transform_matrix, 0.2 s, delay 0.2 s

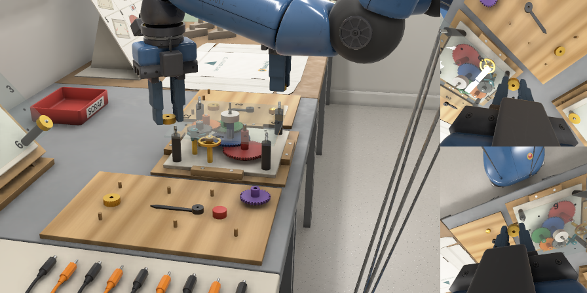R 330 -107 111, 0 0 -100, 16 99 0, 24. L 490 104 111, 0 0 -100, 82 57 0, 24. Base. Camera 205 939 440, 21 -89 -40, -97 -22 -1
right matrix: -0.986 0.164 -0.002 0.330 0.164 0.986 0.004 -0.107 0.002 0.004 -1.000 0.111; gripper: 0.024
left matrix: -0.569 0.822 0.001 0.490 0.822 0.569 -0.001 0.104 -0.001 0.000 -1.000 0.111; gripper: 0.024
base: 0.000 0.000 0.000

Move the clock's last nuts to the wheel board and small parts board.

right matrix: -0.580 0.814 0.004 0.336 0.814 0.580 0.000 -0.151 -0.002 0.004 -1.000 0.112; gripper: 0.000
left matrix: 0.159 0.987 -0.001 0.497 0.987 -0.159 -0.004 0.149 -0.004 0.000 -1.000 0.111; gripper: 0.000
